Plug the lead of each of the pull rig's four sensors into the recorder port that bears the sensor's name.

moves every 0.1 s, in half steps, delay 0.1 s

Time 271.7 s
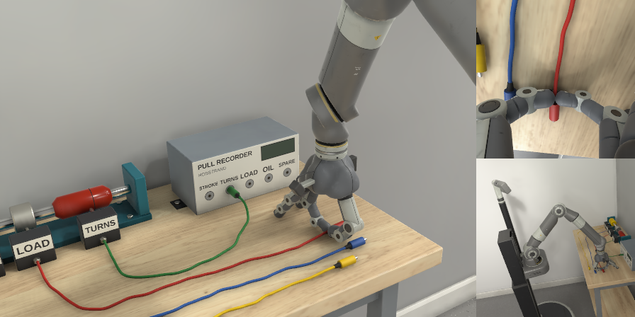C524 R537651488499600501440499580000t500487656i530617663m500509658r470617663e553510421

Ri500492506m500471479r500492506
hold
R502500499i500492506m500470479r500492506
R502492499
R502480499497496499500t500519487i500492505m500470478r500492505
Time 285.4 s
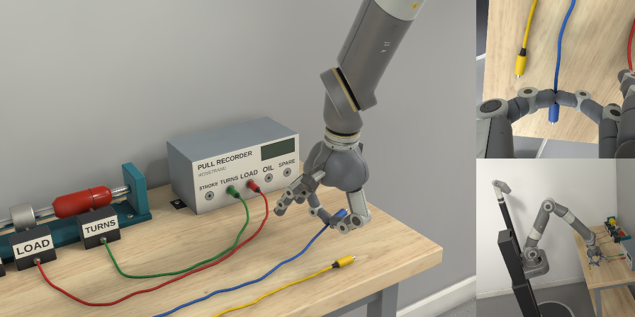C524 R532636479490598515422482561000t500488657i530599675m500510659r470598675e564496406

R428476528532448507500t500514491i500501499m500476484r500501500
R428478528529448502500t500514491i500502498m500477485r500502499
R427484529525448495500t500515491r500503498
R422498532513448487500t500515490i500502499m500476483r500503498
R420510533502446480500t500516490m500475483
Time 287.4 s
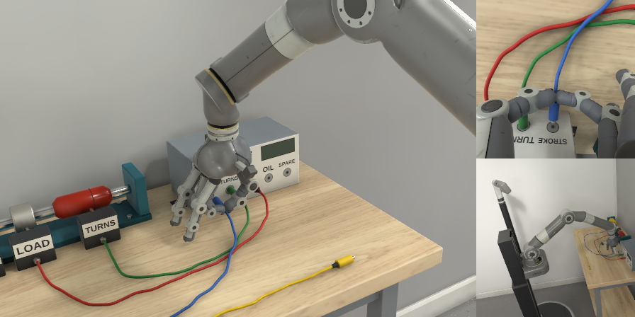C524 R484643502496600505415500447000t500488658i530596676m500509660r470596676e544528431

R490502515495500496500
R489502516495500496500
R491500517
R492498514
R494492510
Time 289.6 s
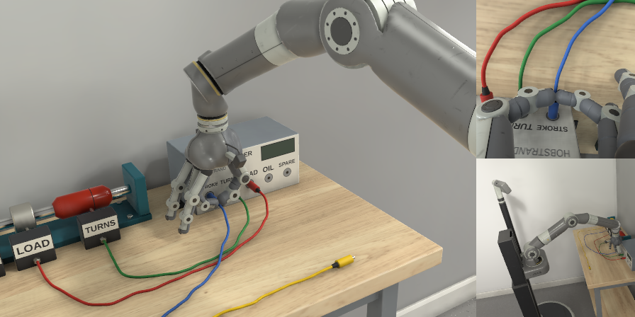C524 R481642507499600503415500447000t500488659i530595676m500509661r470595676e541536434

hold
hold
hold
R500500500
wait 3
R500498500500500500500
Rt500514489i500509495m500477482r500508496
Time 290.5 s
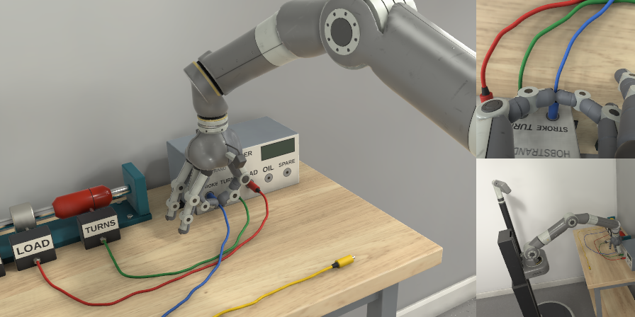C524 R481642507499600503415500447000t500488659i530595676m500509661r470595676e541536434

Rt500501496i500522487m500495494r500522487
Rt500493499i500522486m500507499r500522486
Rt500492500i500516489m500509500r500519486
Rt500492500i500511491m500510501r500512491
Rt500496500m500505500
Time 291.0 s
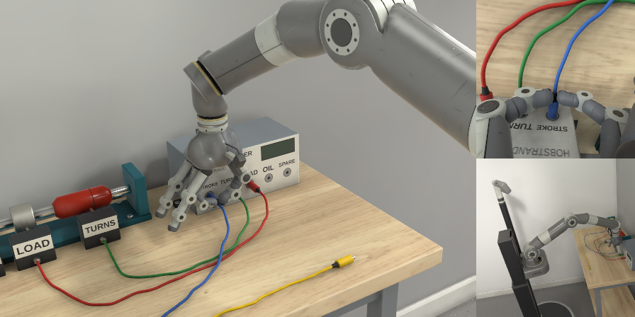C524 R481642507499600503415500447011t500482658i530619662m500516660r470620661e541536434

Rm500501500
hold
Ri500501499
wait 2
R502492496500502500500t500499501
R506482490501504502500
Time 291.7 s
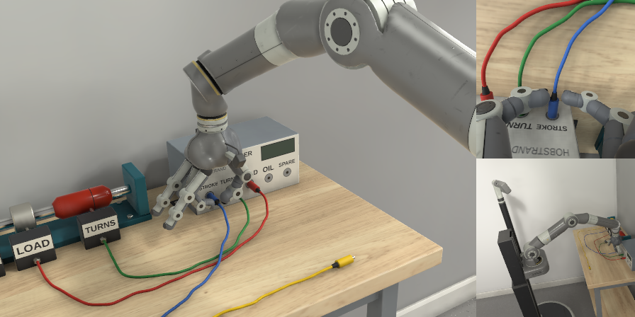C524 R481642507499600503415501448016t500480657i530625657m500518660r470625657e541535434

R514470480503510505500t500500501
R523464472507518508500
R539470463511528510500t500501500
R548480455511536514500
R555486451511542519500
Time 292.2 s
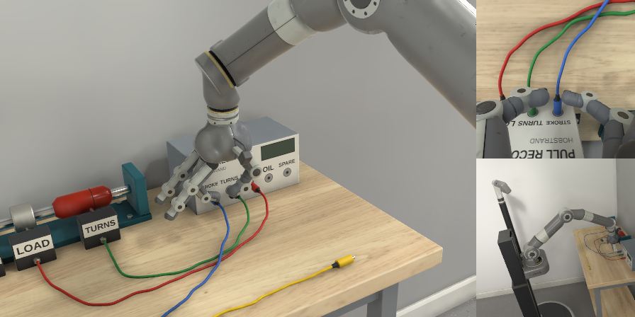C524 R489634499491599512406496467016t500480658i530625657m500518660r470625657e549516424

R560488448512546521500
R565490445512550523500
R569490440510552524500
R573492438506552522500
R571496439497552515500
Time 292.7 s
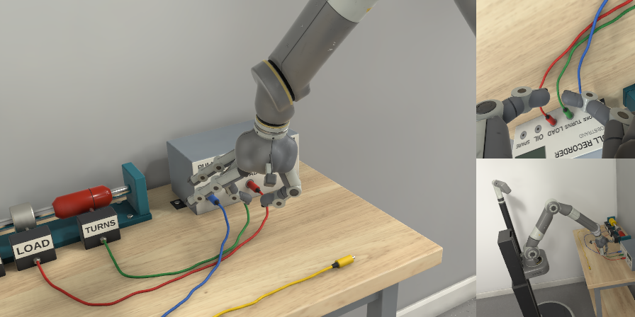C524 R505631485480594527403477508015t500480658i530625657m500518660r470625657e561497406

R569500440489554504500
R567502444483554491500
R566504442479554484500e482492457
R566504442481554479500
R564506448484554477500
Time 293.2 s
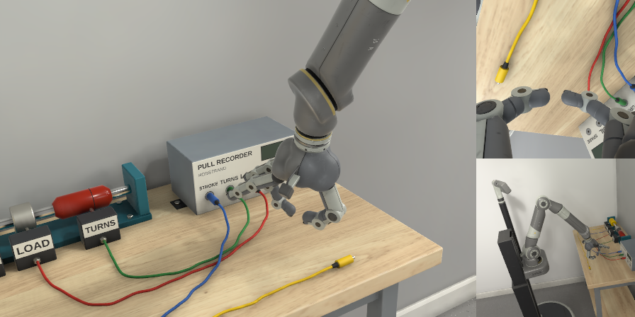C524 R526631468498598522423484562015t500480658i530625657m500518660r470625657e560492392

R554510454487552478500
R541514467491546480500
R523516484494532482500
R508512493496518489500
R501506497499508494500
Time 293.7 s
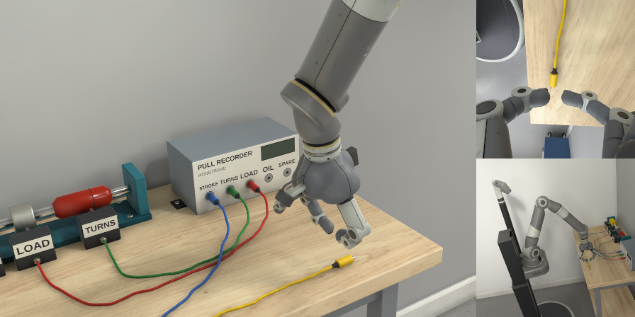C524 R536634459519598511450500586015t500480658i530625657m500518660r470625657e552495390

R501502502
hold
hold
R500514500493498509500
R500530500487498517500
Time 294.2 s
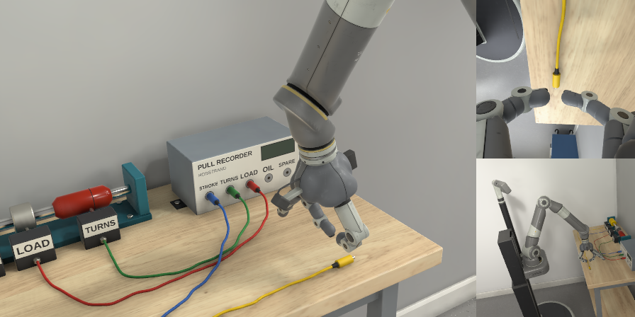C524 R536635459519598511450500587015t500480658i530625657m500518660r470625657e552496391

R499544503485498525500
R498552501486498527500e516514558
R500548500491498519500e501518546
R499542498
R500530500498500504500
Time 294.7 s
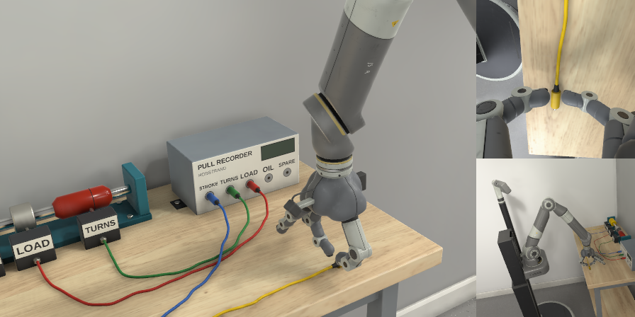C524 R536647459501600500448501586015t500480658i530625657m500518660r470625657e553500404

R500520500
R500510500
hold
hold
R500504500t500503500m500496500
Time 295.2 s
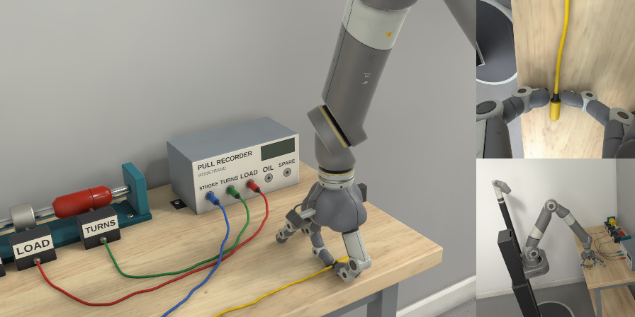C524 R535651459500600499449501586015t500480658i530625657m500518660r470625657e553501406

Rt500504500
Rt500504500m500496500
Rt500504501m500496501
Rm500496501
Rt500502499i500499501m500495498r500499501
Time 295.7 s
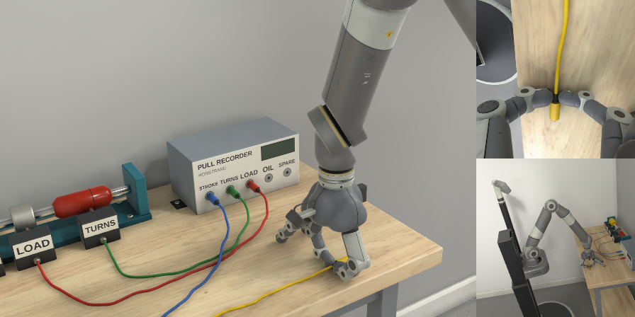C524 R535651459500600499449501586005t500484658i530625657m500513660r470625657e553501406

Rt500509493i500496504m500484489r500495504
Rt500516488i500493506m500474480r500493506
Rt500520487i500492506m500470478r500493506
Rt500517490i500492506m500474483r500492506
Rt500518488i500492506m500472480r500492506
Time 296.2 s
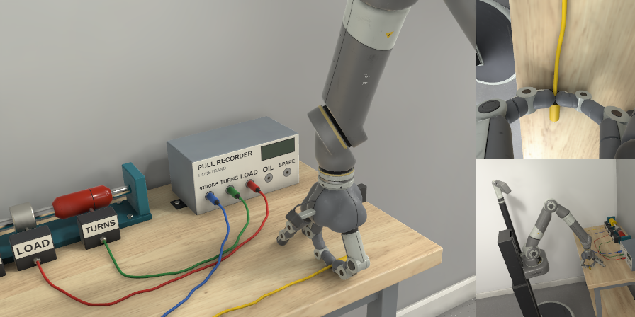C524 R535651460499600500448500586000t500487656i530619661m500510658r470620661e553501406

Rt500519488i500492506m500471479r500492506
Ri500492506r500492506
R502502496
R502496496496498498500i500492505m500470479r500492506
R502486496499496498500i500492505
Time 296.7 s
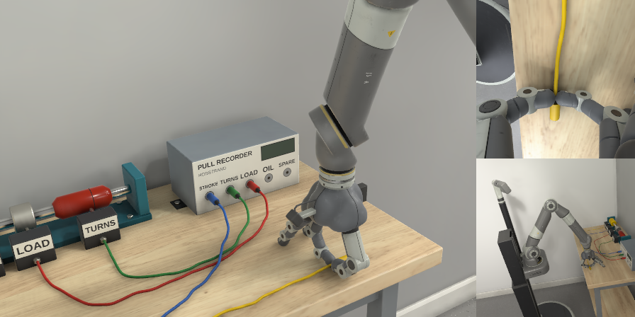C524 R535650460499600501448499585000t500487656i530614665m500510658r470615665e554500405

R501470497500492500500i500492505r500492505
R499456505503486501500t500520487i500492505m500470478r500492505
R495454519506474503500i500492505r500492505
R491462531512462505500i500492504r500492505
R488470542519452505500i500492504r500494503
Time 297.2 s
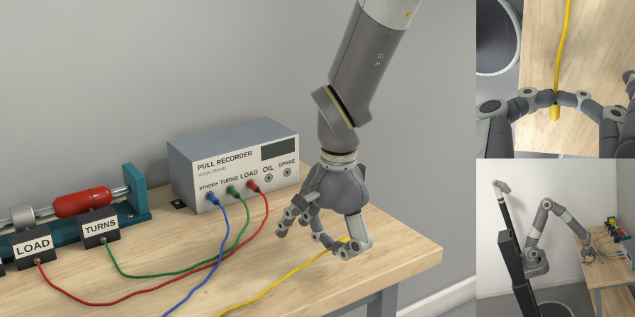C524 R534640463496600506432493573000t500487657i530602673m500510658r470603673e561495401

R486476550524444505500i500493504
R485480553524442502500
R484480556526442501500r500497501
R484478556527442498500
R484480556527444498500r500496501
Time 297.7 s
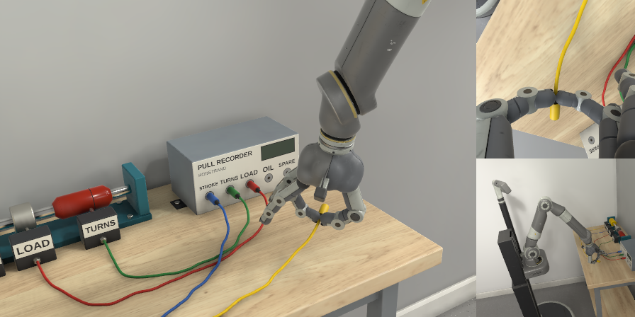C524 R530634478486596524405480523000t500487657i530595677m500510659r470597675e568493403

R483486561520446498500
R480494572511446496500
R479506582499452498500e523536579
R476514586487458501500e520554597
R475518584479460503500e522568603
